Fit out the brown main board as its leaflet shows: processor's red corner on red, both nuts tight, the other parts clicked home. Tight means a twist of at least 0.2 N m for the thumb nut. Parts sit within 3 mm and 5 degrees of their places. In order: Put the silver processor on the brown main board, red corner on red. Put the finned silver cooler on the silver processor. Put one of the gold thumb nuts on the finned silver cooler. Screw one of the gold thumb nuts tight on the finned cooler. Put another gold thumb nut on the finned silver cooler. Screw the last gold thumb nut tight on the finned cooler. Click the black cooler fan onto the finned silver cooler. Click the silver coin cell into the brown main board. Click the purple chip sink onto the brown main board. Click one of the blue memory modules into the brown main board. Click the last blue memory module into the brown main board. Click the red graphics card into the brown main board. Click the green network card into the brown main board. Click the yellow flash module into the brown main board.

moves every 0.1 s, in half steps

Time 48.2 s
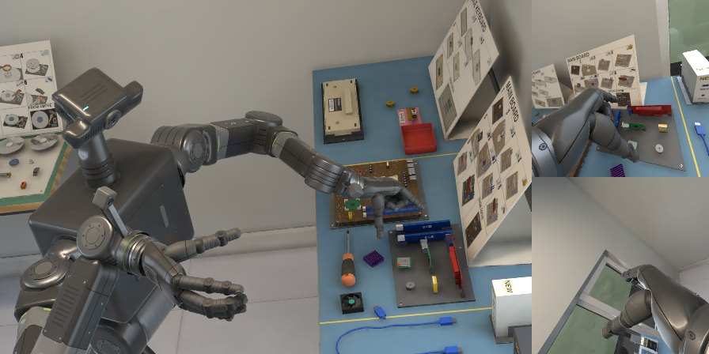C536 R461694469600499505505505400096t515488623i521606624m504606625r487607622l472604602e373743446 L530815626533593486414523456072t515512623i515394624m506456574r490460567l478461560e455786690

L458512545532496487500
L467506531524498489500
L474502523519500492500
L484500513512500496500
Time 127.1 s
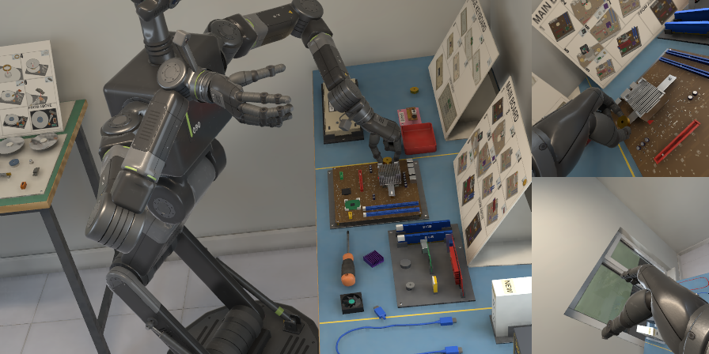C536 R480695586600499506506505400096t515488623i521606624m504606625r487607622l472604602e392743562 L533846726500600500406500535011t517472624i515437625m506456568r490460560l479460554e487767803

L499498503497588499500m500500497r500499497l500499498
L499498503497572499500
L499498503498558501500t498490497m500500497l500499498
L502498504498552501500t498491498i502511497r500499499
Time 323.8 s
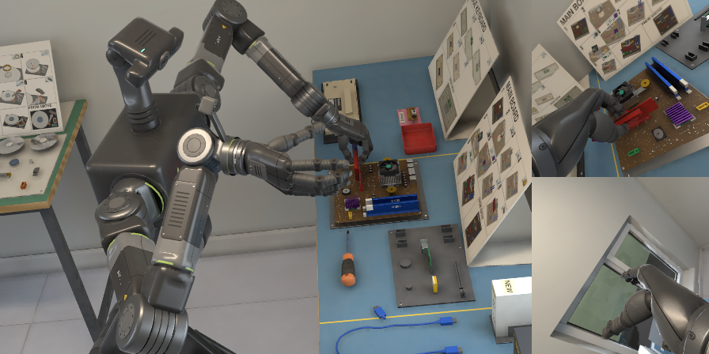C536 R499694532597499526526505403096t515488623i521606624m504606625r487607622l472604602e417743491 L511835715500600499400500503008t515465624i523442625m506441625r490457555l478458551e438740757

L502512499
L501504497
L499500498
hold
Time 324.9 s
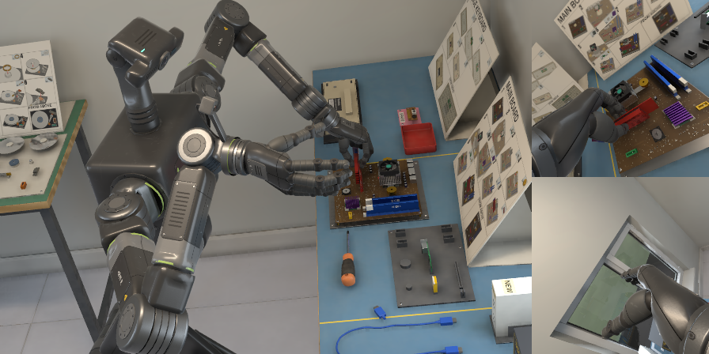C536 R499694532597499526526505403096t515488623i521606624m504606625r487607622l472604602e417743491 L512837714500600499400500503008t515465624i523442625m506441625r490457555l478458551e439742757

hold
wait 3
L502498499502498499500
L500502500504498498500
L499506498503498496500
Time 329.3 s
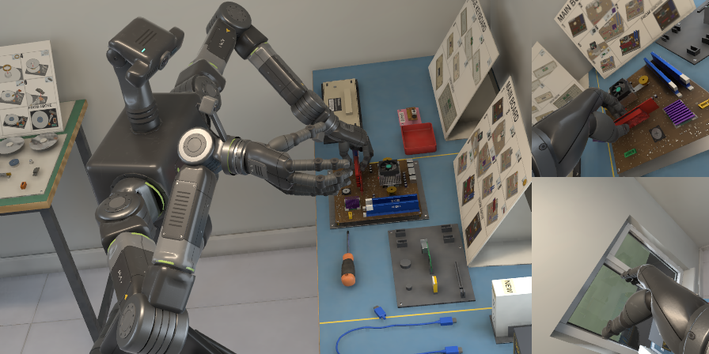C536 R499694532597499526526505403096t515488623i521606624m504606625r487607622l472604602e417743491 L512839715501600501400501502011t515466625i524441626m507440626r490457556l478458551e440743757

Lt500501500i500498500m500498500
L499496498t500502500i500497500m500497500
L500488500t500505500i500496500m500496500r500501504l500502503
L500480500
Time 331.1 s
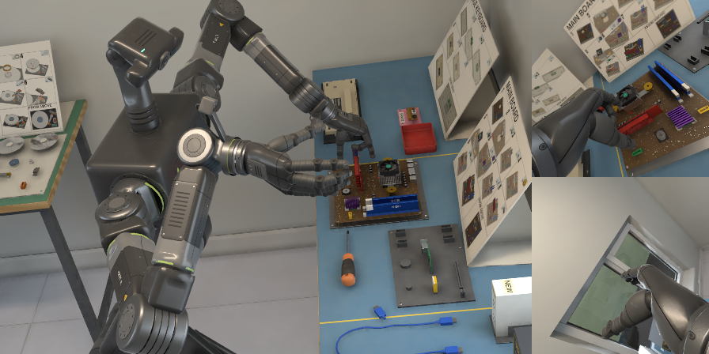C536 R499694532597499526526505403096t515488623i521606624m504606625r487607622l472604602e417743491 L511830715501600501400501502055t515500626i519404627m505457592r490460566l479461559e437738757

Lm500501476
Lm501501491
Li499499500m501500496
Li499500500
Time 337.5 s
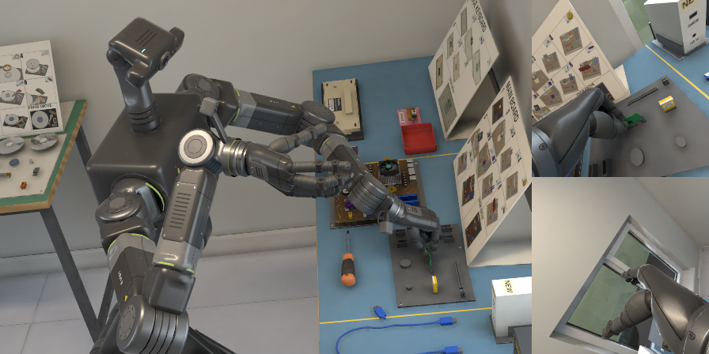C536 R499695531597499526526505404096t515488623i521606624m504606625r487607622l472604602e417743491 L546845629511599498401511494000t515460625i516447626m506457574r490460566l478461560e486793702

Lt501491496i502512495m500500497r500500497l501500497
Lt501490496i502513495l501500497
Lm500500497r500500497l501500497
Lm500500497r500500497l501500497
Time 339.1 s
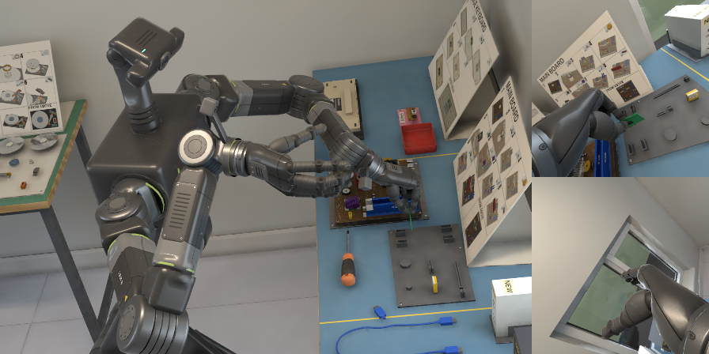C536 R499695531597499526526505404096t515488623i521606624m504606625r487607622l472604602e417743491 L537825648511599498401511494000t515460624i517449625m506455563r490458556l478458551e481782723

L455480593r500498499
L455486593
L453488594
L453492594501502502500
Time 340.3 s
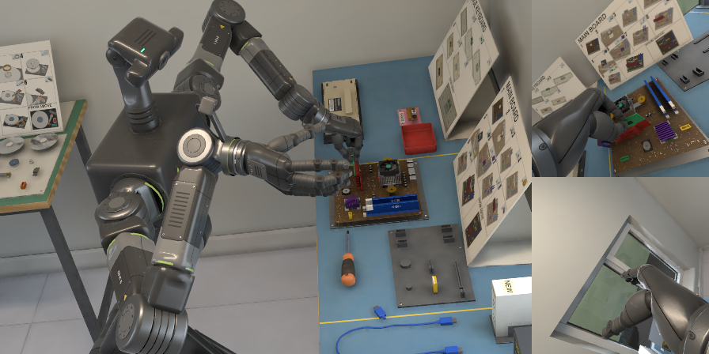C536 R499694531597499526526505404096t515488623i521606624m504606625r487607622l472604602e417743491 L508825706510599499401510495000t515460624i517449625m506455563r490457556l478458551e435739757

L460534585
L462540577501500502500
L473546555
L482548535503500501500
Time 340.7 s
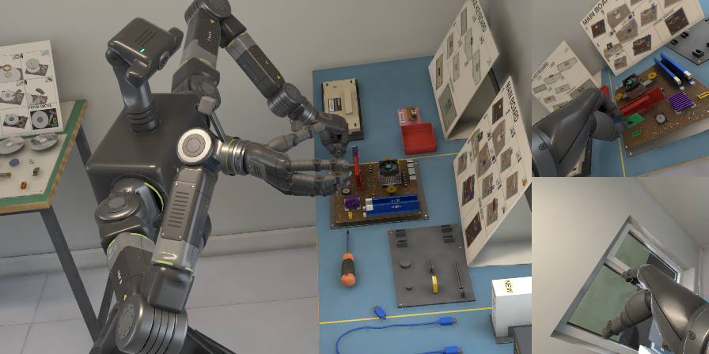C536 R498694532597499526526505404096t515488623i521606624m504606625r487607622l472604602e417743491 L501833722510600499401510495000t515460624i517449625m506455563r490457556l478458551e428733757

L492538515
L500524504
L502512499
L501506497
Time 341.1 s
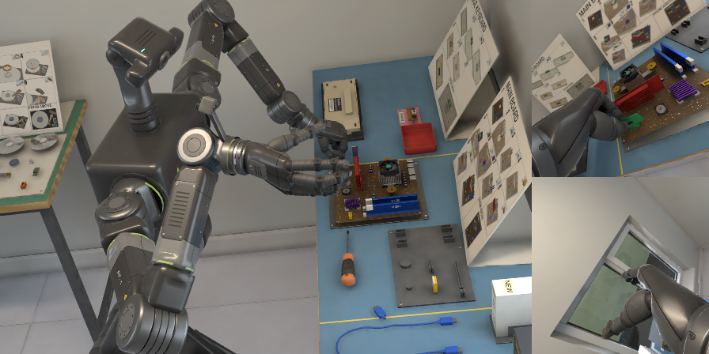C536 R499694532597499526526505403096t515488623i521606624m504606625r487607622l472604602e417743491 L500839724510600500401510495000t515460624i517449625m506455563r490457556l478458551e430736758

hold
L502498499
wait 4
L501498497
L503500496
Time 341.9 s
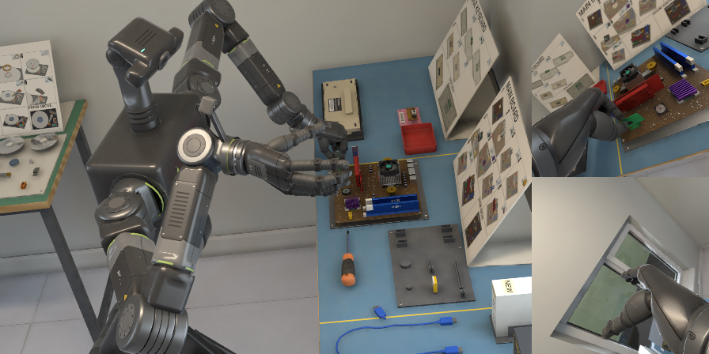C536 R498694532597499526526505403096t515488623i521606624m504606625r487607622l472604602e417743491 L500839724510600500401510495000t515460624i517449625m506455563r490457556l478458551e430736758

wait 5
L501498497
hold
hold
hold
L502500499
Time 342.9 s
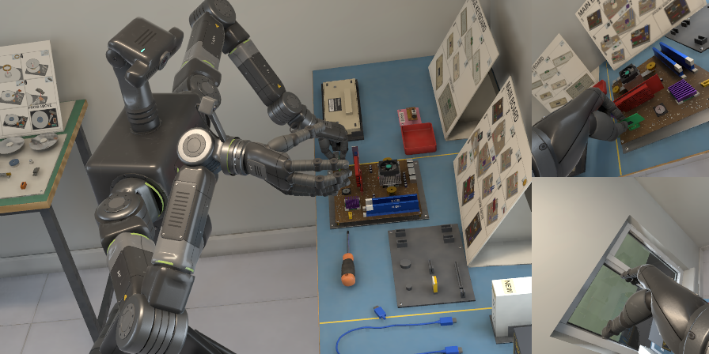C536 R498694532597499526526505403096t515488623i521606624m504606625r487607622l472604602e417743491 L500840723510600500401510495000t515460624i517449625m506455563r490457556l478458551e430737758

L502504499504498498500
L502506499
L503506496
L502506499502500499500
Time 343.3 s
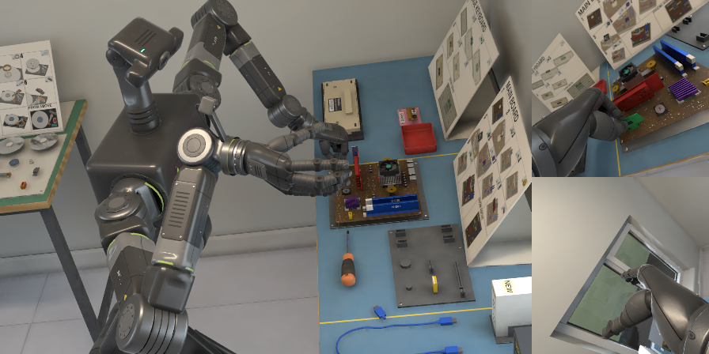C536 R498694532597499526526505403096t515488623i521606624m504606625r487607622l472604602e417743491 L500841723511599502401511494000t515460624i517449625m506455563r490457556l478458551e431738758

L502506499
L502506499
L501504497
L499502498t502490497
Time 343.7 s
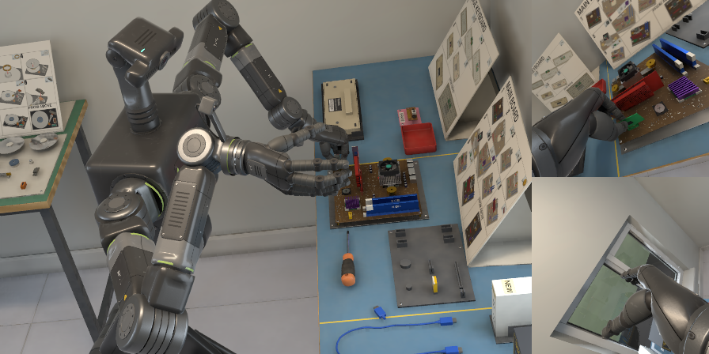C536 R498694532597499526526505403096t515488623i521606624m504606625r487607622l472604602e417743491 L500842724511599502401511494000t515460624i517449625m506455563r490457556l478458551e432739758

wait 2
Lt501486495i502515494r500500501
L501508497t503476489i505525487m500501501r500501501l500501501
L502514499t504467483i507533480
L500518500t505468482i508534479
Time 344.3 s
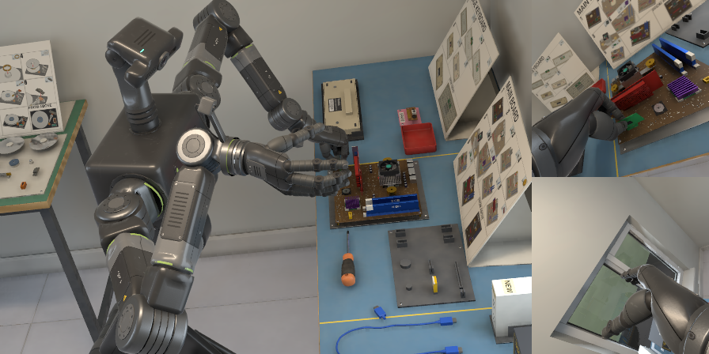C536 R498694531597499526526505404096t515488623i521606624m504606625r487607622l472604602e417743491 L500843723511599502401512494000t515459623i517449625m506456564r490458557l478459552e433740758

L500520500m500500499l500499500
Lt505468483r500499499
hold
hold
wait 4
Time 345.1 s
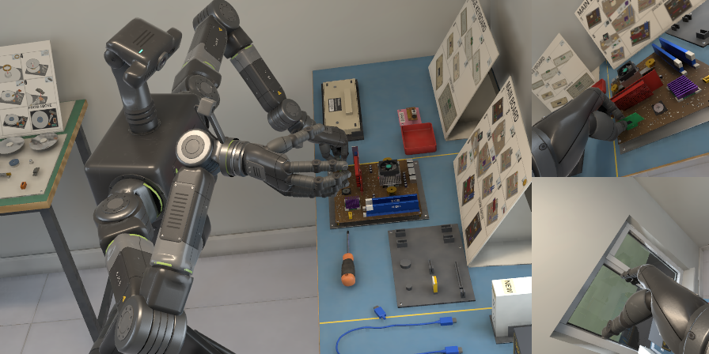C536 R498695531597499526526505404096t515488623i521606624m504606625r487607622l472604602e417743491 L500843723512599502401512494000t514458623i517449625m506455563r490457556l478458551e433740758

L503506501t504472486i506530483
L502508499t504475488i506527485
L502504499t504477490i505525487
L500498500t503479491i504523489
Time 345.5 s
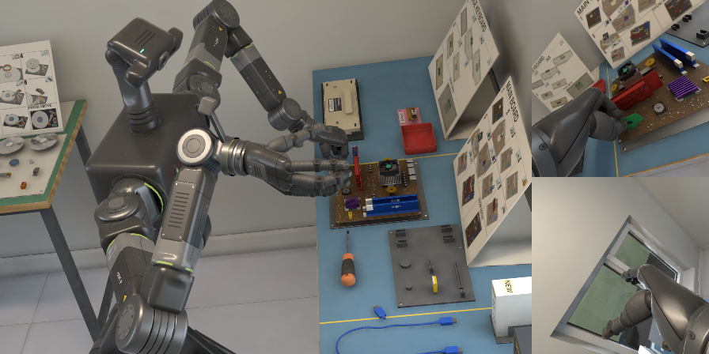C536 R498694531597499526526505403096t515488623i521606624m504606625r487607622l472604602e418743491 L500843723511599502401511494000t515459623i517449625m506455563r490457556l478458551e433740758

L502494499t503480491i504522489
L502490499t503480492i504521490
L502490499t502481492
L501490497
Li504520491
hold
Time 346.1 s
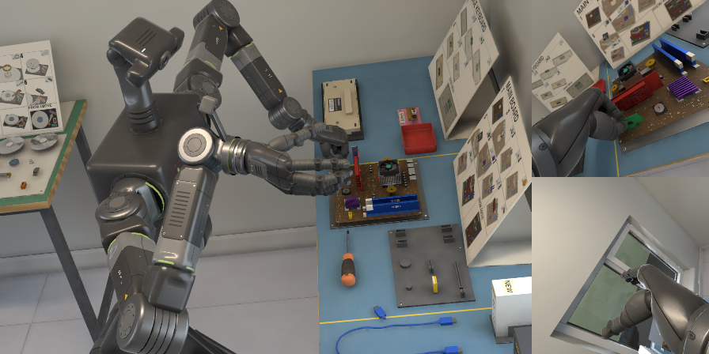C536 R499694532597499526526505403096t515488623i521606624m504606625r487607622l472604602e417743491 L500842724511599502401511494000t515460624i517449625m506455563r490457556l478458551e432739758

Lt502481492i504519491
hold
Lt502485495i503515494
Lt501495498i501505498
L499494498t500500499i499499500
Lt499501500i497499500
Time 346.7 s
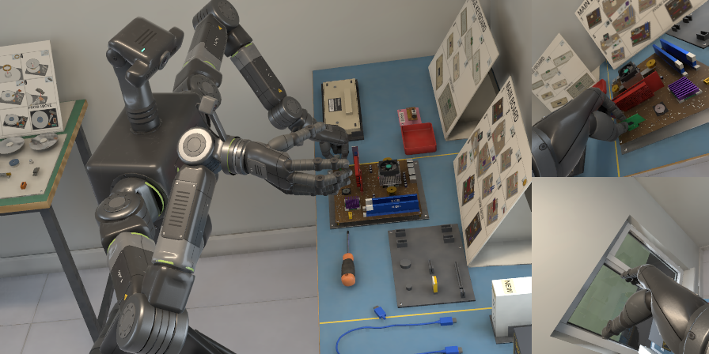C536 R499694532597499526526505403096t515488623i521606624m504606625r487607622l472604602e417743491 L500842724511599502401511494000t515462624i517448626m506455563r490457556l478458551e432739758

L499498498t500501500i499498500
Lt500502500i500498500
L500500500t500505500i499493500m500500502r500501501l500501501
Lt500506500i499492500r500500503
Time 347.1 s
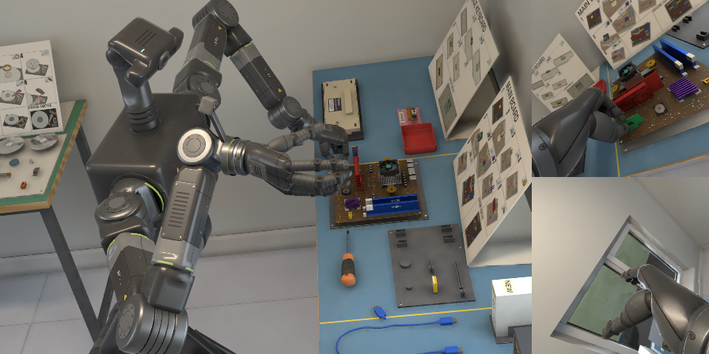C536 R498694532597499526526505403096t515488623i521606624m504606625r487607622l472604602e417743491 L500842724511599502401511494001t515465624i516443626m506455564r490457557l478459552e432739758

Lt500503500m500501507r500501504l501501503
L499498498t500501500m500501504r500503505l501502506
Lm500502505r500502506
L501496497m500501504l500500503
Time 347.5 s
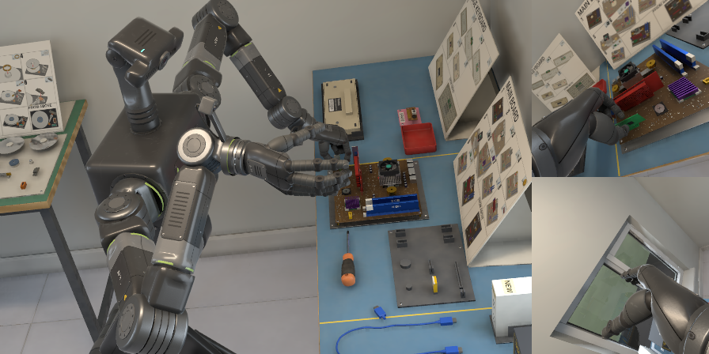C536 R498694532597499526526505403096t515488623i521606624m504606625r487607622l472604602e417743491 L500842724511599502401511494005t515468624i516439626m506457570r490460563l478461558e432739758

L502486499r500500502l500500502
L503472496m500500502r500500502
L506460486496500497500m500499502
L511454469493500492500t500503500i499497500l501500501
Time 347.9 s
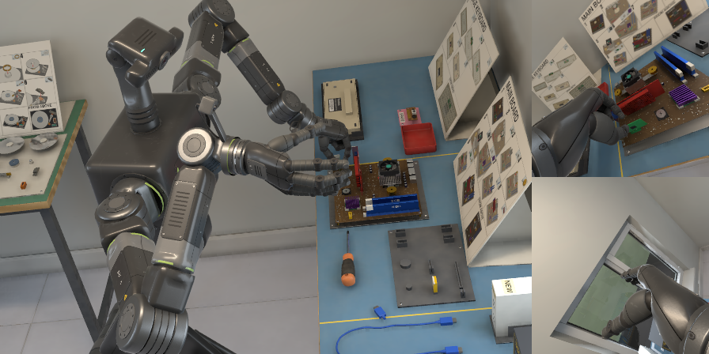C536 R498694532597499526526505403096t515488623i521606624m504606625r487607622l472604602e417743491 L501836722512599500401512494005t515468624i516439626m507457573r490460566l478461559e430736758

L520454444491502484500t500504500
L526460422491502475500
L534468407493502474500m500500501
L537476400495500478500i500499500
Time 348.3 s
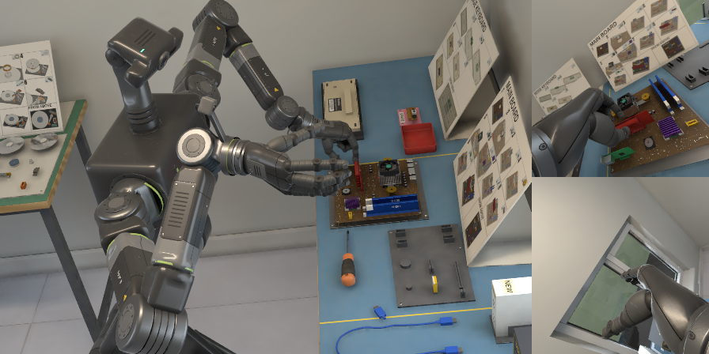C536 R498694532597499526526505403096t515488623i521606624m504606625r487607622l472604602e417743491 L507828705528596495404527494010t515471624i515436626m507457574r490460566l479461560e432740758

L539482395498500483500
L539486395501500486500
L540488397501500490500
L540490397501502493500
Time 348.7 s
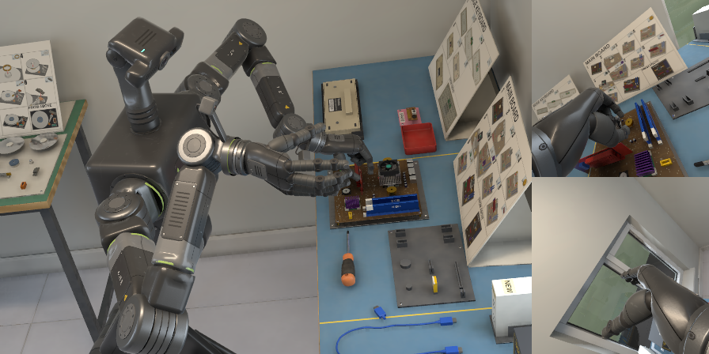C536 R499694531597499526526505403096t515488623i521606624m504606625r487607622l472604602e417743491 L515825684536593495407536494011t515471624i515436626m507457575r490460566l479461560e448756755

L540492397
L541494394
L541496396e592564426
L539498395e588556419
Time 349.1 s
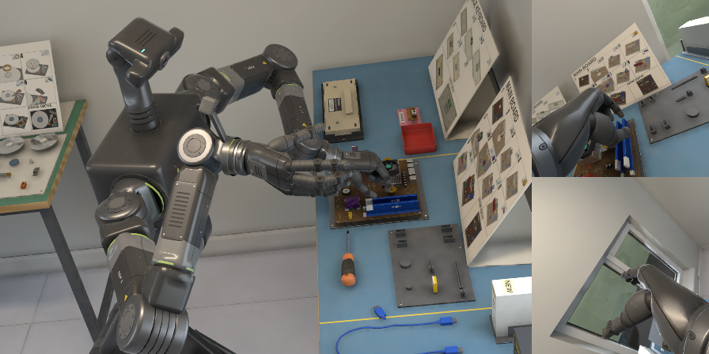C536 R499695531597499526526505403096t515488623i521606624m504606625r487607622l472604602e417743491 L523824665537593495407537495011t515471624i515436626m507457575r490460566l479461560e467771742

L540500397e579548414
L540502397500502500500e571544409
L539502399497502504500e561534410
L539504399495502507500e554528410
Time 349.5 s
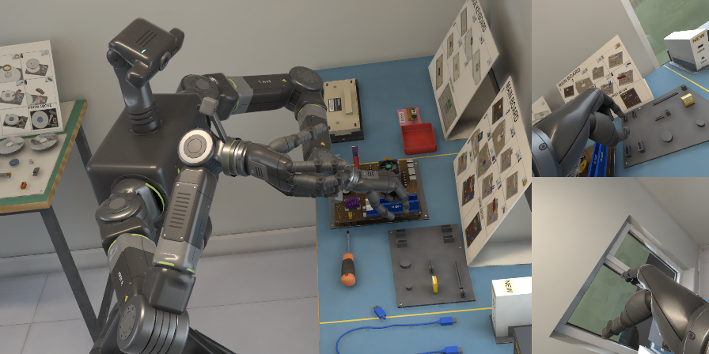C536 R499695531597500526526505403096t515488623i521606624m504606625r487607622l472604602e418743491 L532825641535593494406535495011t515471624i515436626m507457575r490460566l479461560e482780724

L541504399491502514500e547520414
L541508403489504517500e539514420
L540512406482506521500e530510429
L539514413477506524500e522508440
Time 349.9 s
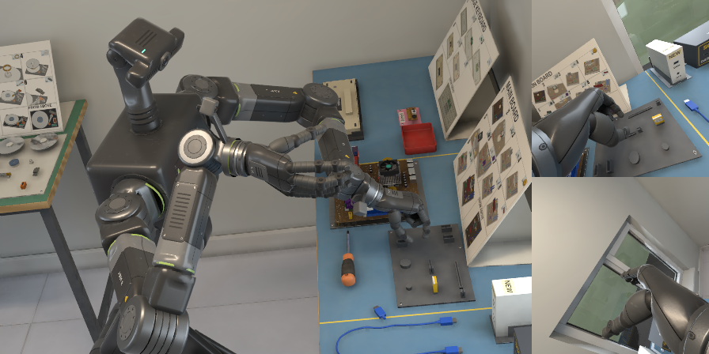C536 R499695531597499526526505403096t515488623i521606624m504606625r487607622l472604602e417743491 L540828620522596484402521495011t515471624i515436626m507457575r490460566l479461560e490783707

L534516427475506525500e514506454
L529516444474506523500
L521520459478504519500
L515526469483504514500
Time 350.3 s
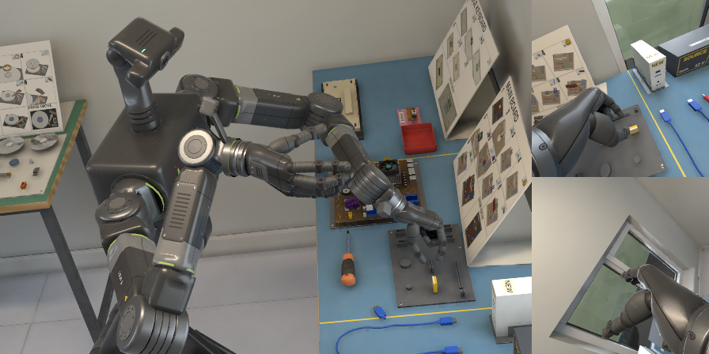C536 R499695531597499526526505403096t515488623i521606624m504606625r487607622l472604602e417743491 L545832607506595469400505497011t515471624i515436626m507457575r490460566l479461560e492785698

L508524485489502506500
L503520496
L499512503
L499504503
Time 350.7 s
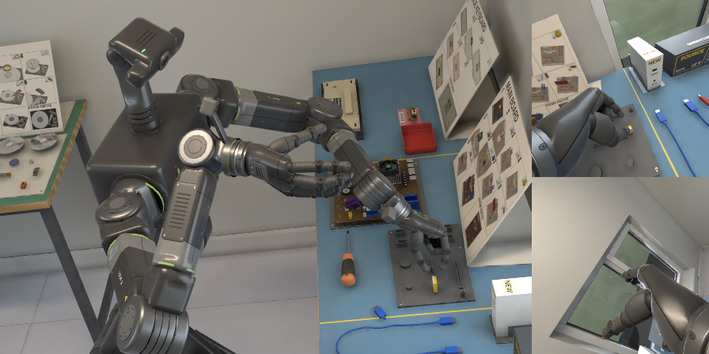C536 R499695531597499526526505404096t515488623i521606624m504606625r487607622l472604602e417743491 L546836606504594466400503497011t515471624i515436626m507457575r490460566l479461560e491787696

hold
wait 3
L497498504
L496498505
L497498506
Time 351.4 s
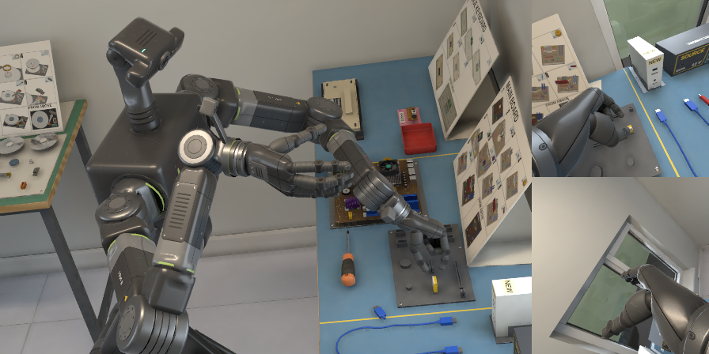C536 R499695531597499526526505404096t515488623i521606624m504606625r487607622l472604602e417743491 L546836606504594466400503497011t515471624i515436626m507457575r490460566l479461560e491787697

hold
hold
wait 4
L498508501
L498522501
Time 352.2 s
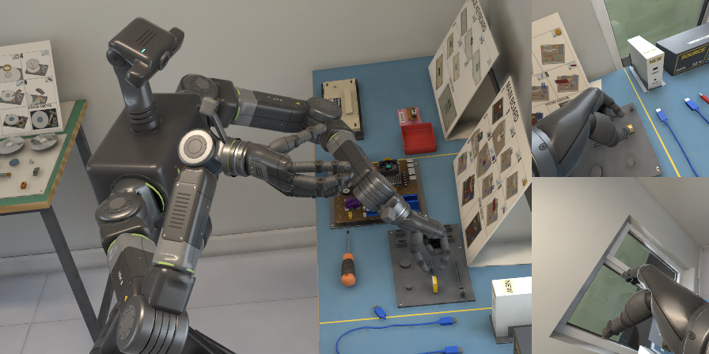C536 R499695531597499526526505404096t515488623i521606624m504606625r487607622l472604602e417743491 L546837606504594466400503497011t515471624i515436626m507457575r490460566l479461560e491788697

L498538501498502501500
L498542501
L499538503
L498528501t500498500i500504500e498508496
